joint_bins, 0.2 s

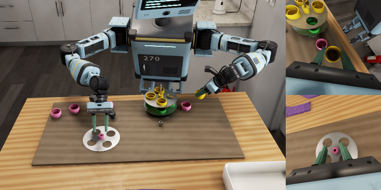R joints 117 44 -94 93 -122 56 51, 685 -224 69, 65 11 -75, 17 -99 0, 40. L joints 125 66 -97 112 -47 78 -78, 395 224 110, -33 -58 -75, -87 49 1, 49. Torso joints 392. Base. Camera 1614 88 920, -82 -10 -57, -12 99 -1

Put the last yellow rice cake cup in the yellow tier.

126 128 127 127 127 127 128 93 133 107 127 125 131 116 144 106 130 128 128 128
